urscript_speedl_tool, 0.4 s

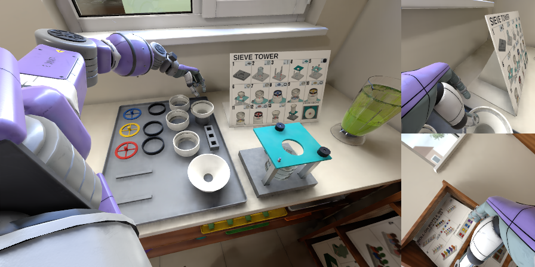R 331 405 -213, 61 0 79, 79 0 -61, 96, tips 15 -12 123, 21 106 124, 4 106 125, -13 107 122. L -1 370 605, 48 81 -33, -58 0 -82, 19, tips 15 -23 125, 15 -70 125, 6 -43 74, -10 -40 66. Base. Head 50 46. Camera 499, 0 72 69, 100 0 0

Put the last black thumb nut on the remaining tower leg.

speedl(in_tool([0.000, 0.000, 0.000, 0.00, 0.00, 0.00]), a=5) # right
rq_move(0) # right
set_thumb([0.000, 0.000, 0.000]) # right
set_index([0.000, 0.000, 0.000]) # right
set_middle([0.000, 0.000, 0.000]) # right
set_ring([0.000, 0.000, 0.000]) # right
speedl(in_tool([-0.127, -0.084, -0.002, 0.28, 0.17, -0.38]), a=5) # left
rq_move(206) # left
set_thumb([0.000, 0.000, 0.000]) # left
set_index([0.000, 0.000, 0.000]) # left
set_middle([0.000, 0.000, 0.000]) # left
set_ring([0.000, 0.000, 0.000]) # left
set_base([0.000, 0.000, 0.000])
set_head([0.00, 0.00])
